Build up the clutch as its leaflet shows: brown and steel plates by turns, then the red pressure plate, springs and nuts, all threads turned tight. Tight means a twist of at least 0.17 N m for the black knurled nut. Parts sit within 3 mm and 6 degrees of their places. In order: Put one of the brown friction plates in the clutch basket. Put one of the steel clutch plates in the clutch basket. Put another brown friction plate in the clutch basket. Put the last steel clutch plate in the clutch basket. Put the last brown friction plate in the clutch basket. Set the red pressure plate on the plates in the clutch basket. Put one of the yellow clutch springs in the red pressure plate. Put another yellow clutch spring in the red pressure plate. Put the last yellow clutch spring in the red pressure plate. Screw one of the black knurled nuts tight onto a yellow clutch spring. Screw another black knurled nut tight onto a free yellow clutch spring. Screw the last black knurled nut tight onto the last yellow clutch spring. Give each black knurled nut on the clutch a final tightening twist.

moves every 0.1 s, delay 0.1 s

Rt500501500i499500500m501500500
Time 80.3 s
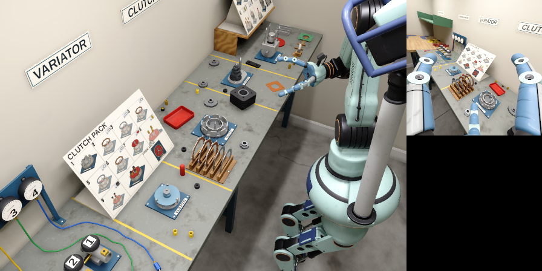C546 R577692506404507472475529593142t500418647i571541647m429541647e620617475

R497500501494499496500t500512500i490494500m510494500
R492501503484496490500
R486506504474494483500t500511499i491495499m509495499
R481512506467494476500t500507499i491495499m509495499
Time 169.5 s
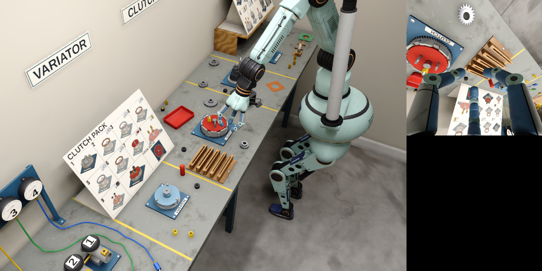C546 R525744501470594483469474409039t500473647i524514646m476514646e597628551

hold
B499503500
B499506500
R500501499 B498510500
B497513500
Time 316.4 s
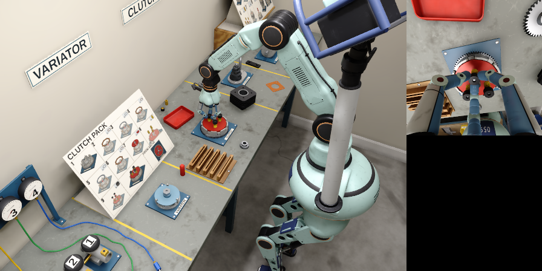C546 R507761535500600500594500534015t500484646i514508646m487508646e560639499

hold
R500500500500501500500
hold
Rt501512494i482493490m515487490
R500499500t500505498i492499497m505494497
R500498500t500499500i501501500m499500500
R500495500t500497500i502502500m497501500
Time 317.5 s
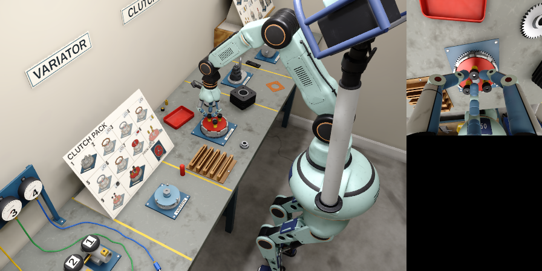C546 R507756535500600500592500540023t500480646i516510646m483510647e562637498

R507496489500460500500i502501500
R508500486500451500500t500499500
R508500485500450500500
R509500486500450500500
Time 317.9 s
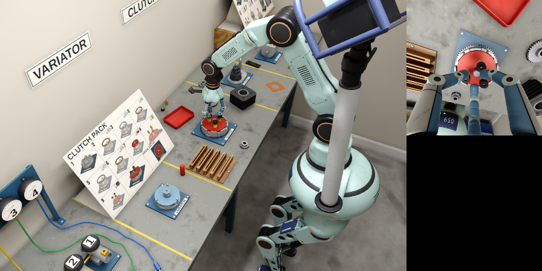C546 R510754530500600501554500584026t500479646i518511646m482511647e565634495

R509500487499452500500
R506507490499466500500
R502513495500484500500
R500514499
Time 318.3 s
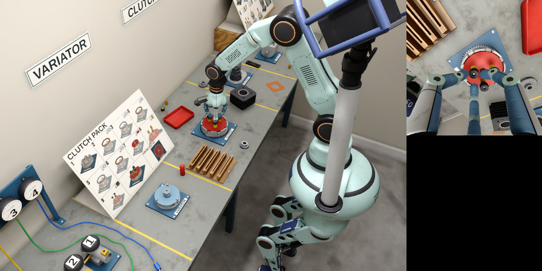C546 R513756525499600500500500600026t500479646i518511646m482511647e567632493

R500512500500499500500
R500508500
R500505500
hold
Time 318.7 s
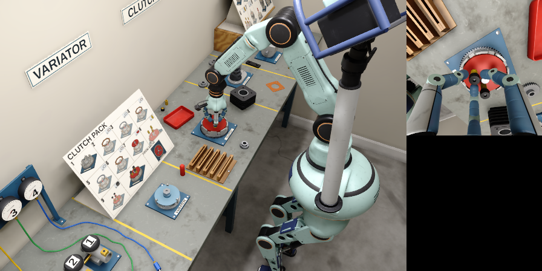C546 R513761525500600500497500600026t500479646i518511646m482511647e564634494

hold
hold
R500500500500501500500t500504501i496498501m505497500
R500500500500502500500
R500500500500504500500t500505500i496497500m505497500
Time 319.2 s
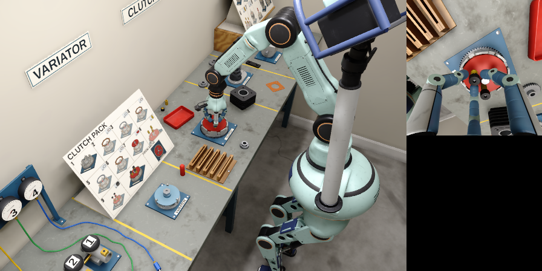C546 R513761525499600500498500600025t500480646i518511646m482510647e564634494

R500500500500507500500t500506499i495497499m501500499
R500500500500511500500t500504499i495497498m505497498
R500500500500515500500t500509496i488493494m513492493
R500500500500518500500t500512493i483491490m518489490
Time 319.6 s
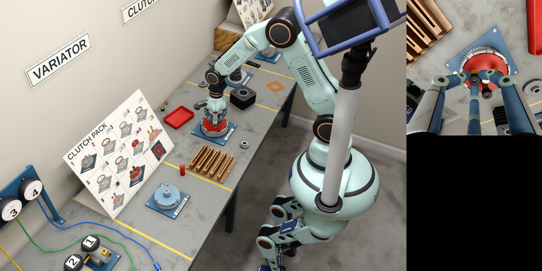C546 R513761525500600500508500600019t500484647i515509647m484510647e564634494

R500500500500519500500m516489490
R500500500500518500500i483493491m515489491
R500499500500516500500i483494491m514488491
R499499500500515500500t500513494i480494490m515486490
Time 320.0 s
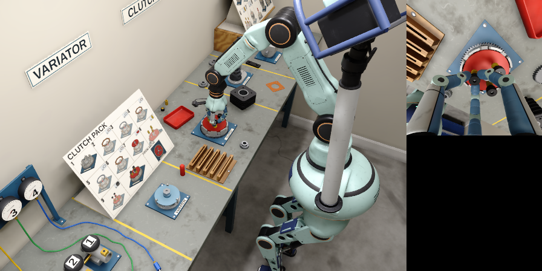C546 R513761525500600500535500594016t500485646i515506647m488510646e564634494

R499499500500515500500t500515493i477494488m516484489
R500499500500515500500t500516492i475493486m518483487
R500499500500514500500m518482487
R500499500500510500500i475494486
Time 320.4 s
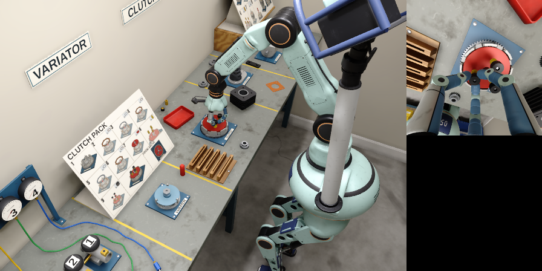C546 R513761525500600500554500584015t500485646i515506646m488511646e564634494

R500499500500507500500m517481487
R500499500500506500500
R500499500500505500500
R500500500500505500500i474495485m516480486
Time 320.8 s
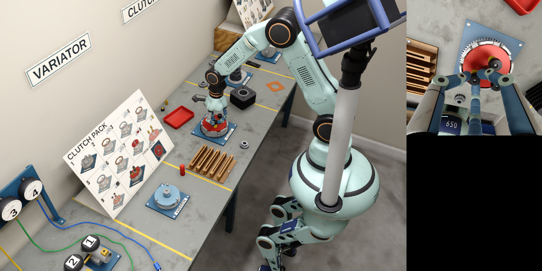C546 R513761525500600500564500577015t500485646i515506646m488510646e564634494

R500499500500505500500
R500499500500505500500i474496485
R500499500500506500500
R500499500500506500500t501516491i474497486m516479486
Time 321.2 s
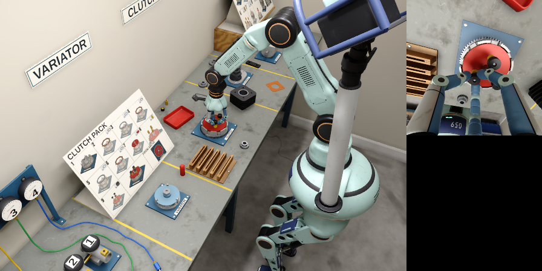C546 R513761525500600500569500572015t500485646i515506646m488510646e564634494

R500499500500505500500
R500499500500505500500
R500499500500506500500
R500500500500499500500t501516492i474497486m515478486
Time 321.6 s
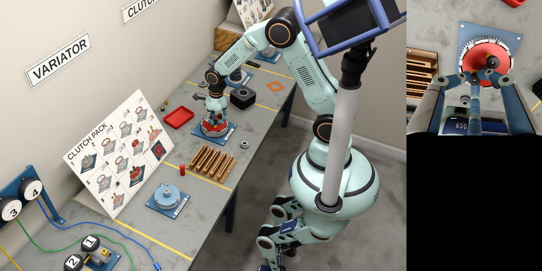C546 R513761525500600500573500568015t500485646i515506646m488510646e564634494

hold
hold
hold
hold
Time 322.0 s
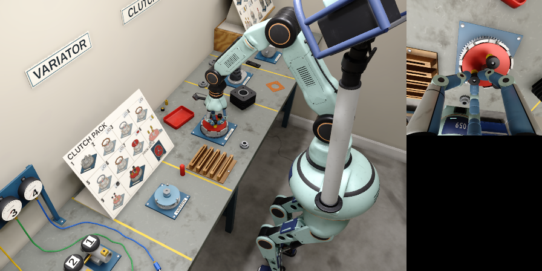C546 R513761525500600500573500568015t500485646i514508646m486508647e564634494

R500499500t501512494i482496491m513486491
R500498500t500504499i494499498m504496498
R500494500t500499500i501500500m499501500
R500489500500500500500t500497500i503502500m497501500
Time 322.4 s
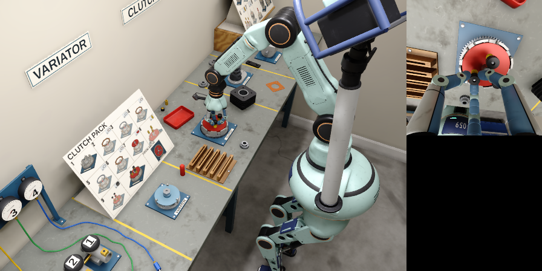C546 R513761525500600500573500568016t500484647i514508647m486508647e564634494

R501484501500497500500t500496499i503502499m497502499
R503484504500491500500
R506490511500475500500t500498500i502501500m498501500
R509496517500459500500
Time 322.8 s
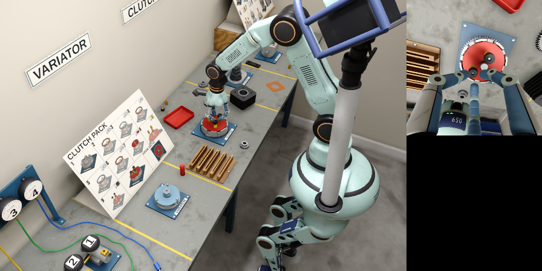C546 R514755526500600500565500576024t500480646i518510646m483510646e567631493

R510499520500451500500t500499500
R510501520500452500500t500499500
R507507513500468500500
R504513506500485500500
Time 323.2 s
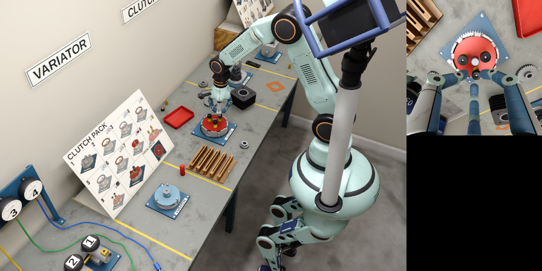C546 R518754533500600500511500599026t500479646i518510646m482510647e569631496

R501514501500495500500
R500512500
R500508500
R500505500
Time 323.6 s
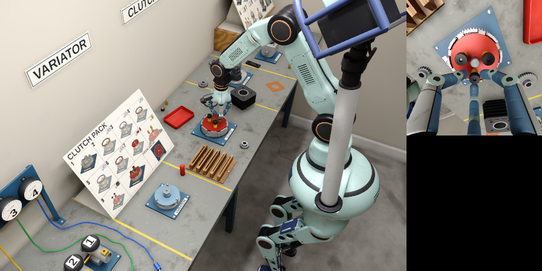C546 R518760535500600500497500600026t500478646i518510646m482510647e567634498

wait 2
R500500500
hold
Rt500504500i496498500m504497500
hold
R500500500500502500500t500504500i496498500m505497500
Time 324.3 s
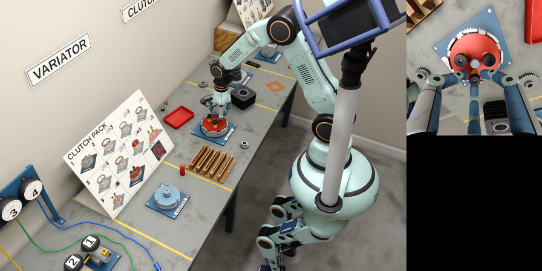C546 R518761535500600500497500600025t500479646i518510646m482510647e566634499

R500500500500505500500t500504500i499500500m501500499
R500500500500507500500t500504500i501500500m500500499
R500500500500510500500t500502500
R500500500500515500500t500505498i491495496m510494496
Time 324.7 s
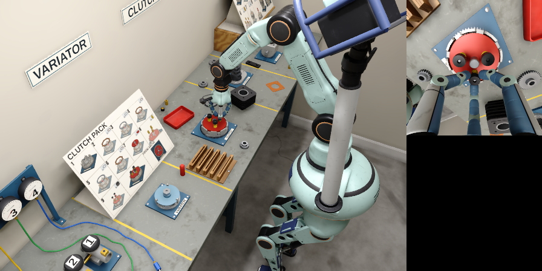C546 R519761535500600500503500600019t500484647i516509647m484509647e566634499

R500500500500518500500t500511494i483490491m519489491
R500500501500519500500t500516491i477488486m524486486
R500500500500518500500m522486486
R499500500500516500500t500514492i479492488m518487488
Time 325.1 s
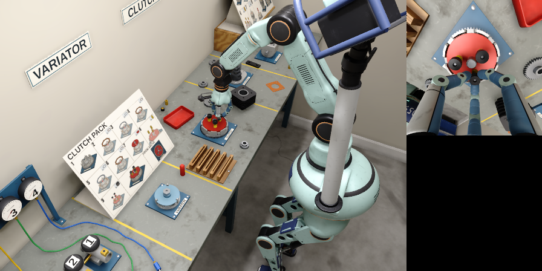C546 R519761535500600500524500597016t500485646i516507646m487509647e566634499

R499500500500515500500t500515492i476492487m518484487
R499500501500515500500i475494487
R499500501501515500500m518483487
R499500501501515500500i475496487
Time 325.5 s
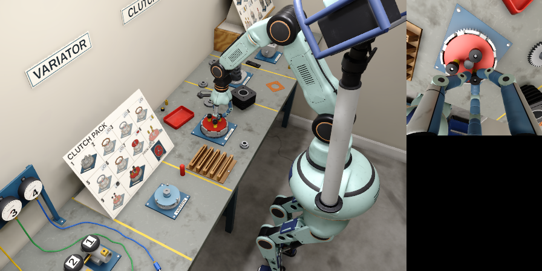C546 R519761535500600500549500587015t500485646i516504646m488510646e566634499

R500500500500514500500
R500500500500514500500t500515492i475498488m518482486
R500500500500515500500
R500500500500515500500i474500488m517481486
